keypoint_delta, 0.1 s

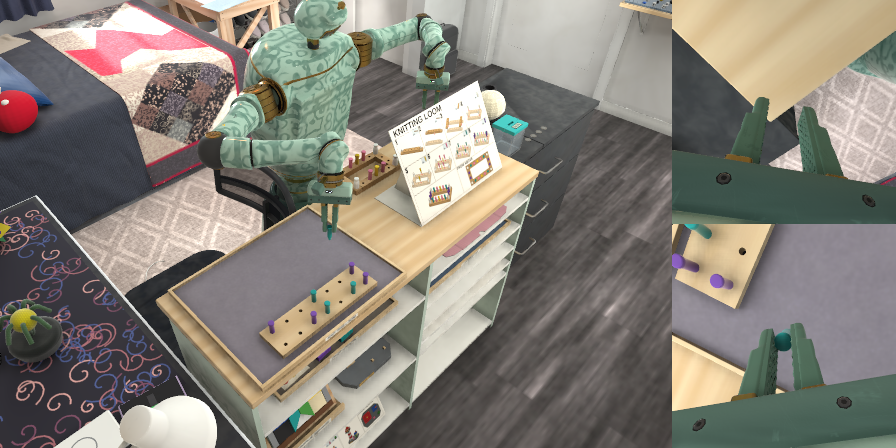R -34 937 1026, -3 94 -34, -99 1 13, 14. L 319 949 1680, 0 100 1, -99 0 16, 28. Base. Camera 1050, -1 67 74, 100 2 0

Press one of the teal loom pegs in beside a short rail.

R517500552479501503507500502 L500500500
